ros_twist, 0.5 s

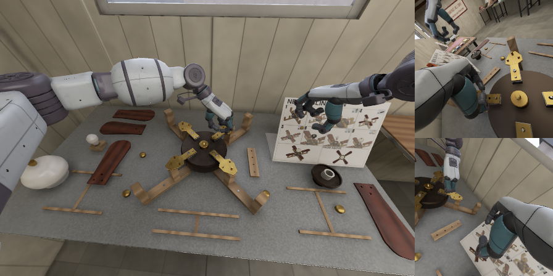R 645 -263 274, 1 0 -100, 85 52 1, 22, tips 24 28 133, 25 87 135, 9 54 92. L 685 33 145, -1 -8 -100, 23 97 -8, 0, tips 24 -43 133, 27 -71 136, 9 -54 88. Base. Camera 217 14 619, 66 11 -75, 16 -99 0

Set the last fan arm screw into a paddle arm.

right_twist: {linear: {x: 0.000, y: 0.000, z: 0.000}, angular: {x: 0.00, y: 0.00, z: 0.00}}
right_gripper: {position: 0.022}
right_thumb: {thumb_x: 0.000, thumb_y: 0.000, thumb_z: 0.000}
right_index: {index_x: 0.000, index_y: 0.000, index_z: 0.000}
right_middle: {middle_x: 0.000, middle_y: 0.000, middle_z: 0.000}
left_twist: {linear: {x: 0.000, y: 0.010, z: -0.012}, angular: {x: 0.00, y: 0.01, z: -0.02}}
left_gripper: {position: 0.000}
left_thumb: {thumb_x: 0.000, thumb_y: 0.000, thumb_z: 0.000}
left_index: {index_x: 0.000, index_y: 0.000, index_z: 0.000}
left_middle: {middle_x: 0.000, middle_y: 0.000, middle_z: 0.000}
cmd_vel: {linear: {x: 0.000, y: 0.000}, angular: {z: 0.000}}
